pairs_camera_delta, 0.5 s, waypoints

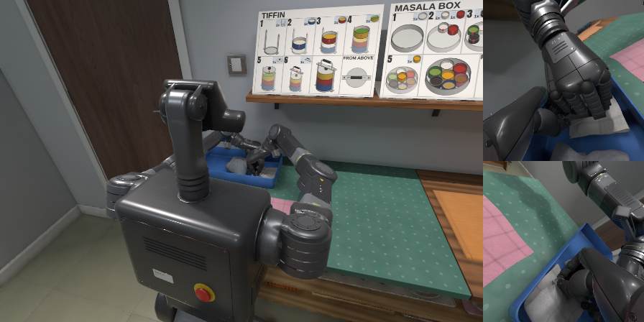R 66 55 1144, 8 79 61, -99 1 12, 0, tips 13 40 124, 19 52 126, 3 50 125, -13 47 122, -27 49 110. L 83 10 1210, 33 82 47, -94 26 22, 0, tips 14 -39 125, 19 -54 126, 3 -52 125, -13 -47 121, -27 -49 109. Base. Camera 1509, -7 -83 -55

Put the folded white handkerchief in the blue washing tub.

R: position x=-11 y=+7 z=+7 rotation rx=-0.1 ry=+1.0 rz=-2.1 thumb thumb_x=+4 thumb_y=+24 thumb_z=-10 index index_x=+1 index_y=-17 index_z=-7 middle middle_x=+1 middle_y=-5 middle_z=-3 ring ring_x=+0 ring_y=+1 ring_z=+0 little little_x=+0 little_y=+0 little_z=+0 | L: position x=-11 y=+7 z=+7 rotation rx=-0.5 ry=-0.3 rz=+0.9 thumb thumb_x=+3 thumb_y=-24 thumb_z=-10 index index_x=+0 index_y=+15 index_z=-6 middle middle_x=+1 middle_y=+5 middle_z=-2 ring ring_x=+0 ring_y=-1 ring_z=+0 | base forward=+0 left=+0 turn_left=+0.0
